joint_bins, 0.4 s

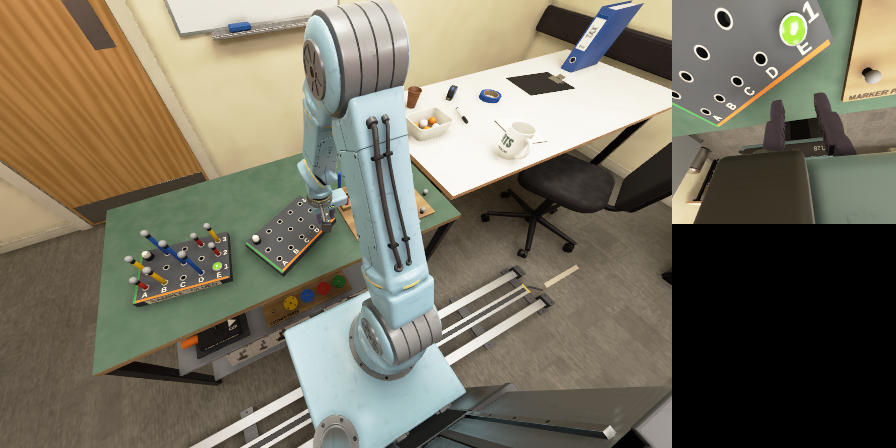R joints -1 26 -1 132 -4 24 -8, 429 2 98, 1 1 -100, 0 -100 -1, 30. Torso joints 480. Camera 6 153 698, 52 -25 -81, -43 -90 0

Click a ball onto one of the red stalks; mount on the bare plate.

182 134 133 135 125 114 88 107 128
